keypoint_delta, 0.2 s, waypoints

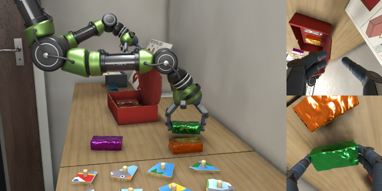R 144 348 910, 3 98 17, -98 0 20, 89, tips 0 -53 145, 12 52 147, -12 55 147. L -29 192 1386, 35 73 -59, 86 0 51, 31, tips 0 25 145, 12 -24 147, -12 -24 147. Base. Camera 394, 0 26 97, 100 0 0

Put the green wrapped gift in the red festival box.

R500472500485501504513500498t500507500i500495500m500491500 L500500500496500498504500503t500500501i500500500m500500500 B500500500
